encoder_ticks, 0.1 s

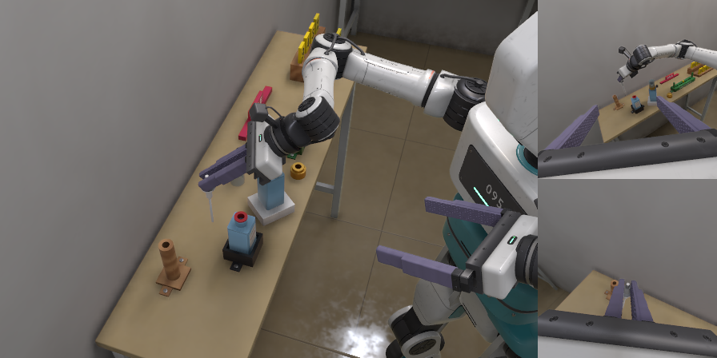R joints 97 45 -77 110 -132 94 75, 608 -246 279, 76 -23 -60, -29 -96 0, 14. L joints 71 30 -8 138 -93 99 27, 356 64 411, 52 -76 -39, -85 -52 -11, 128. Torso joints 380. Camera 701 483 1088, -19 -64 -75, -95 30 -1
3151,2556,1167,3300,549,3122,2903,14,2860,2388,1953,3619,987,3171,2352,128,380

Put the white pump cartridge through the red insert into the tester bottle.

3158,2664,1184,3430,610,3081,2868,13,2864,2388,1951,3617,987,3172,2353,128,378
